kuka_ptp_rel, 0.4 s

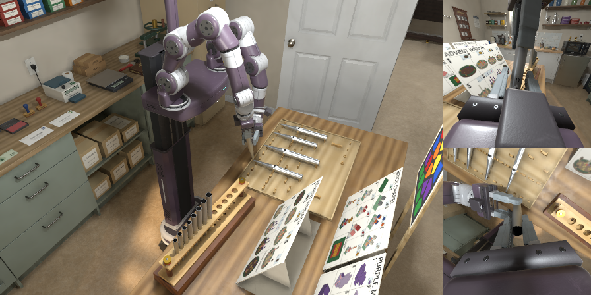R joints -4 17 28 116 45 27 105, 358 -100 323, -3 32 -95, 60 -75 -27, 24. L joints -12 49 84 50 -61 -96 -10, 357 -73 260, 29 -95 9, -94 -30 -14, 39. Torso joints 978. Base. Camera 810 -1109 1147, -38 67 -63, 87 49 0

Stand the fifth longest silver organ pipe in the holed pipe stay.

R: PTP_REL {A1 0.28, A2 -0.21, A3 -0.06, A4 0.21, A5 -0.23, A6 0.10, A7 -0.04}
R: GRIP(9.0)
L: PTP_REL {A1 13.08, A2 0.08, A3 2.15, A4 1.39, A5 -11.14, A6 0.75, A7 -1.98}
